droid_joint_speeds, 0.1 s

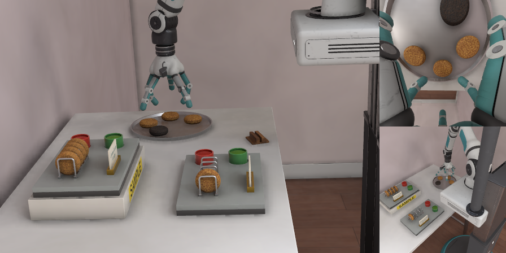R joints 29 52 97 0 30 23, 536 -259 65, 0 0 -100, 63 -78 0, 158, tips 0 -119 127, 110 -36 131, 26 36 147, -69 94 130, -42 -14 147. Torso joints 856. Base. Camera 234 1607 617, 12 -94 -32, -99 -11 -6

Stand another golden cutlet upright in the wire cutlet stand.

[0.01, 0.03, 0.00, 0.00, -0.03, -0.01, 0.00, 0.000, 0.000, 0.000, 0.000, 0.000, 0.000, 0.000, 0.000, 0.000, 0.000, 0.000, 0.000, 0.000, 0.000, 0.000, 0.000, 0.000, 0.000, 0.00]
